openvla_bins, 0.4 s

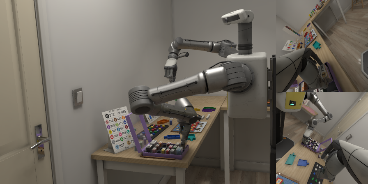R 221 -70 2029, 5 99 16, -45 16 -88, 24, tips 14 23 134, 16 79 136, 7 47 80, -11 43 71. L 255 269 1729, -13 98 13, -31 8 -95, 32, tips 13 -17 134, 17 -82 135, 7 -48 68, -11 -47 60. Base. Camera 609, -6 -99 -16

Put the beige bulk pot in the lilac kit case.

128 128 128 128 128 128 61 128 128 128 128 128 128 128 128 128 128 128 128 125 134 128 131 131 106 43 128 128 128 128 128 128 128 128 128 128 128 128 128 128 128
